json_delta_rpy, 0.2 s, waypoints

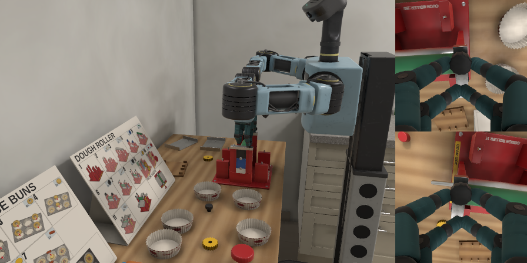R 331 -78 179, 0 0 -100, -16 99 0, 17, tips 18 -17 130, 19 17 131, -19 5 126, -19 -4 126. L 328 90 179, -1 0 -100, 6 100 0, 17, tips 18 16 130, 19 -17 131, -19 -5 126, -19 5 126. Base. Camera 159 1257 612, 27 -91 -32, -96 -28 -2

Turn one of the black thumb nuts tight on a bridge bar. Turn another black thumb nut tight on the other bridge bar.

{"right": {"position": {"x": -0.8, "y": -7.0, "z": 0.5}, "rotation": {"roll": 0.0, "pitch": 0.1, "yaw": -22.0}, "grip": 0.02, "thumb": {"thumb_x": 0.1, "thumb_y": 29.0, "thumb_z": -16.5}, "index": {"index_x": 0.0, "index_y": -43.9, "index_z": -32.9}, "middle": {"middle_x": 0.0, "middle_y": -29.2, "middle_z": -22.7}, "ring": {"ring_x": 0.0, "ring_y": 28.8, "ring_z": -22.6}}, "left": {"position": {"x": -3.0, "y": -6.7, "z": 0.5}, "rotation": {"roll": 0.4, "pitch": -0.1, "yaw": -22.0}, "grip": 0.02, "thumb": {"thumb_x": 0.0, "thumb_y": -29.1, "thumb_z": -16.4}, "index": {"index_x": 0.0, "index_y": 43.4, "index_z": -31.9}, "middle": {"middle_x": 0.0, "middle_y": 28.9, "middle_z": -22.7}, "ring": {"ring_x": 0.0, "ring_y": -28.8, "ring_z": -22.7}}, "base": {"forward": -0.1, "left": 0.0, "turn_left": 0.0}}
